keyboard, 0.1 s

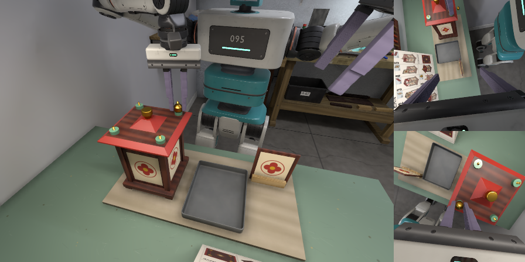R -55 278 471, 0 100 0, -100 0 0, 25. L 281 143 377, -30 95 9, 29 0 96, 128. Base. Camera 552, 0 62 78, 100 -1 0

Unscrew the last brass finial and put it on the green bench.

R> q13 x6
